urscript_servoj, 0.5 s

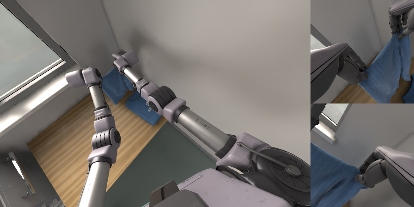R joints 63 -18 22 -4 -30 -8, 808 -27 348, 33 7 -94, 88 34 34, 4, tips 19 31 125, 21 50 126, 5 49 127, -11 47 122, -28 49 109. L joints 48 -11 59 -4 -65 9, 740 133 346, 8 -17 -98, -100 -1 -8, 4, tips 13 -30 124, 20 -48 125, 5 -49 127, -11 -50 123, -28 -49 109. Torso joints 629. Base. Camera 210 -24 936, 33 -16 -93, -43 -90 0
servoj([1.1056, -0.3055, 0.3817, -0.0733, -0.5188, -0.1351]) # right
rq_move(245) # right
set_thumb([0.019, 0.031, 0.125]) # right
set_index([0.021, 0.050, 0.126]) # right
set_middle([0.005, 0.049, 0.127]) # right
set_ring([-0.011, 0.047, 0.122]) # right
set_little([-0.028, 0.049, 0.109]) # right
servoj([0.8371, -0.2002, 1.0269, -0.0780, -1.1293, 0.1656]) # left
rq_move(245) # left
set_thumb([0.013, -0.030, 0.124]) # left
set_index([0.020, -0.048, 0.125]) # left
set_middle([0.005, -0.049, 0.127]) # left
set_ring([-0.011, -0.050, 0.123]) # left
set_little([-0.028, -0.049, 0.109]) # left
set_torso([0.629])
set_base([0.000, 0.000, 0.0000])

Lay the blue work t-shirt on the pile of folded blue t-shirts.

servoj([1.1111, -0.3056, 0.3715, -0.0728, -0.5125, -0.1342]) # right
rq_move(255) # right
set_thumb([0.020, 0.070, 0.106]) # right
set_index([0.019, 0.027, 0.114]) # right
set_middle([0.005, 0.037, 0.119]) # right
set_ring([-0.011, 0.046, 0.122]) # right
set_little([-0.029, 0.049, 0.109]) # right
servoj([0.8387, -0.1988, 1.0263, -0.0785, -1.1316, 0.1648]) # left
rq_move(254) # left
set_thumb([0.020, -0.070, 0.105]) # left
set_index([0.019, -0.027, 0.114]) # left
set_middle([0.005, -0.036, 0.119]) # left
set_ring([-0.011, -0.047, 0.122]) # left
set_base([0.024, -0.089, 0.0805])
